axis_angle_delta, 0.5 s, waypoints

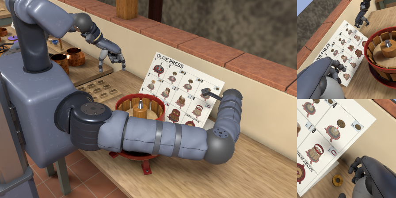R 664 -296 126, -2 10 -100, 95 31 1, 31, tips 15 14 113, 15 78 111, 6 44 74, -10 40 65, -21 39 59. L 396 105 312, 0 0 -100, -86 50 0, 55, tips 15 1 125, 15 -94 126, 6 -44 74, -10 -40 66, -22 -40 59. Base. Camera -214 -695 833, 60 57 -56, 71 -70 4

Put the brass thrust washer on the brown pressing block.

right position: 4.9 0.5 -10.3; rotation: 0.21 -0.09 -0.97 7.2; gripper: 3.5; thumb: 0.0 -0.2 -0.3; index: 0.0 0.3 0.0; middle: -0.1 0.0 0.1; ring: 0.0 0.0 0.1; little: 0.0 0.0 0.1
left position: 0.5 7.5 1.1; rotation: 0.06 -0.03 -1.00 4.4; gripper: 5.5; thumb: 0.0 0.0 0.0; index: 0.0 0.0 0.0; middle: 0.0 0.0 0.0; ring: 0.0 0.0 0.0; little: 0.0 0.0 0.0
